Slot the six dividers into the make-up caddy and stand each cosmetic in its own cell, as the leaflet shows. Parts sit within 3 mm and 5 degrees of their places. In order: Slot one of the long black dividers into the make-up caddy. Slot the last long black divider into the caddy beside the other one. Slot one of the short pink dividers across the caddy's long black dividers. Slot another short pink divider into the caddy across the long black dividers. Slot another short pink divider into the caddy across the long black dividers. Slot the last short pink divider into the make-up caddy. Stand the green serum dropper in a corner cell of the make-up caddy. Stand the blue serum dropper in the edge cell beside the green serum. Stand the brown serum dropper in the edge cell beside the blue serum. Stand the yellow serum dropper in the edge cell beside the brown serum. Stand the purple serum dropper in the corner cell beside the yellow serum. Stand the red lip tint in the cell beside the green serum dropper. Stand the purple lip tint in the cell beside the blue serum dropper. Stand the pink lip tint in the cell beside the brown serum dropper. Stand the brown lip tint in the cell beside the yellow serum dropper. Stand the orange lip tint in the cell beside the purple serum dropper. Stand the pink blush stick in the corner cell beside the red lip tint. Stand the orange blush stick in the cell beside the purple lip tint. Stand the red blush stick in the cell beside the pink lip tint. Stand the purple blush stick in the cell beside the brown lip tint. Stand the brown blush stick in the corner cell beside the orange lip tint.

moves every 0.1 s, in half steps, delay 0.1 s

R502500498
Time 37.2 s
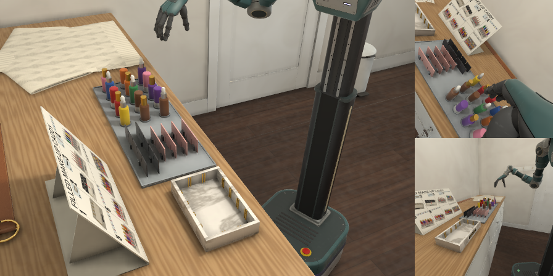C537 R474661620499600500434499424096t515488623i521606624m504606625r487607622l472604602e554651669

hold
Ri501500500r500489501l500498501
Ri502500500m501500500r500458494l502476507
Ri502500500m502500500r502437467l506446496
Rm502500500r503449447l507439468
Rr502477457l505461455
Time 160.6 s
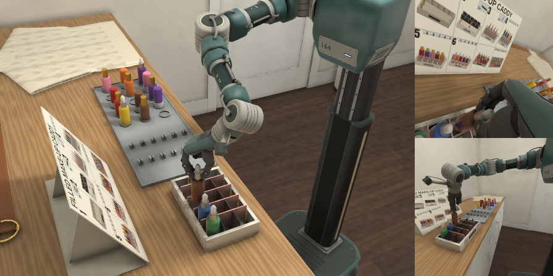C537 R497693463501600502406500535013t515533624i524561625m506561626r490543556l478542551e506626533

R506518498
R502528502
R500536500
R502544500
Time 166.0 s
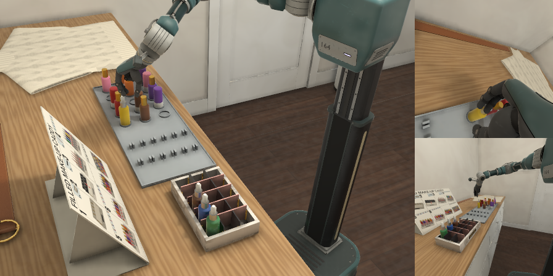C537 R438687560501600500406501535026t515526625i524567626m506567626r490541566l479539560e501616623

R463536567
R477544542498500502500
R492532518
hold
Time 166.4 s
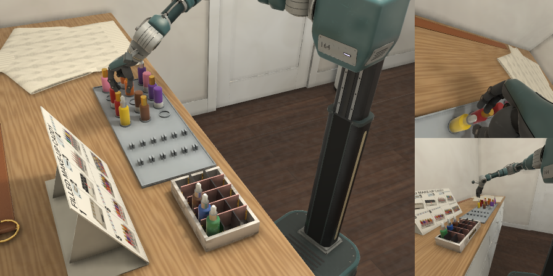C537 R430695572501600499406501535026t515526625i524567626m506567626r490541566l479539560e503618626

hold
hold
hold
R504522498
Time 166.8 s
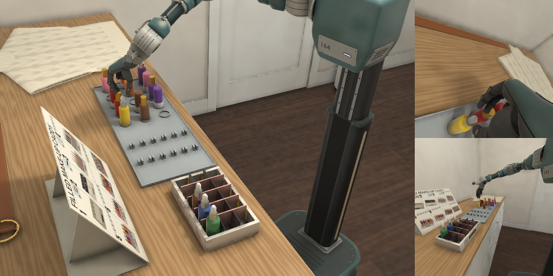C537 R430695573500600499406501535026t515526625i524567626m506567626r490541566l479539560e503618626

R504544498
R504558500
R502552500500500500500t500504500i500497500m500496500
R504536500t500507500i500494500m500494500
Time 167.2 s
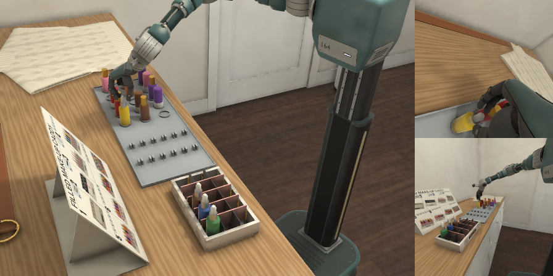C537 R430704572501600499406501535026t515526625i524567626m506567626r490541566l479539560e502621623

R504516498
Rt500506500i499494500m500494500
R504500500t500501500i499494500m500499500
Rt501506498i499497499m500497498r500500499
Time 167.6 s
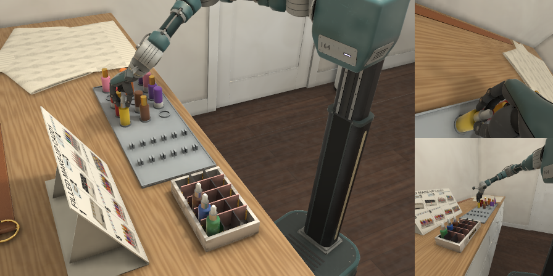C537 R430707572501600499406501535015t514531625i524562626m506562626r490541566l479539560e501622622

Rt502513496i499496498m500495497r500500497l500501498
Rt502518494i499494497m500493497l501500497
R502486500t501511496i499495498m500495498r500500497l501501497e498490498
R504464500t501510497r500500497l501501497
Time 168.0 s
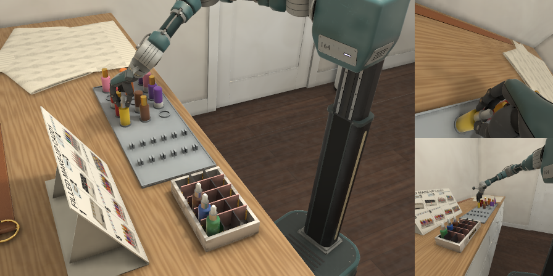C537 R430707572501600499406501535013t515533624i524561625m506561625r490541564l479539557e501622622

R510438486
R527424464r500500497l500500498
R541428439t501512497r500500497l500500498
R553448421t501513496i499494498m500494497l500500498
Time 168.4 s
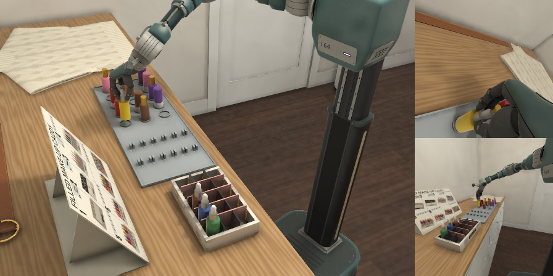C537 R433696568501600499406501535014t515533624i524561625m506561625r490541560l479540554e502618624

R559470409t501515495i499493498m499493497r500501497l500501498
R562482405l500501498e475496450
R564492405e473496440
R564496405t501514496r499501499l500501499e473498432
